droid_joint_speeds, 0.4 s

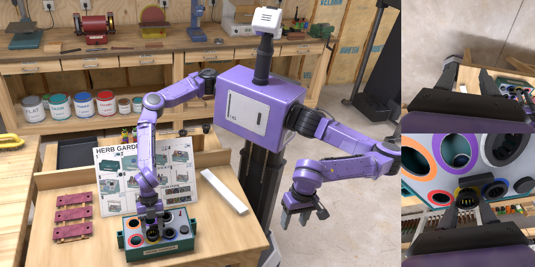R joints 86 19 69 66 -66 -50 3, 640 -41 104, 25 34 -91, -80 60 0, 48. L joints 117 83 73 113 -41 -122 -53, 431 385 313, 0 0 -100, 81 -59 0, 54. Torso joints 832. Base. Camera 1180 574 1152, -64 -49 -59, -63 77 4

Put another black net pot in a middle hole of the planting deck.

[-0.07, -0.02, 0.03, -0.07, -0.03, 0.02, -0.04, 0.52, 0.00, -0.01, 0.00, -0.01, 0.00, 0.00, -0.01, 0.44, 0.000, 0.000, 0.000, 0.000]
